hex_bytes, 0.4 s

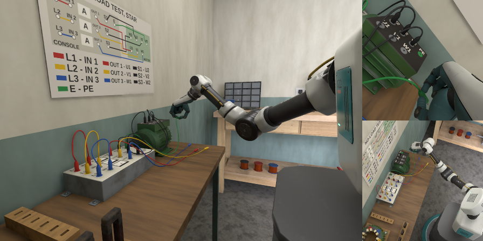R -16 152 937, -11 98 19, -96 -15 24, 1, tips 17 35 106, 19 57 108, 7 45 63, -10 43 56, -22 42 51. Base. Camera 306, 0 17 99, 100 2 0

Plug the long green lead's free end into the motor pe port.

8829C16EF794A90A31FFF800800800800800800800800800800800800800800800800800800
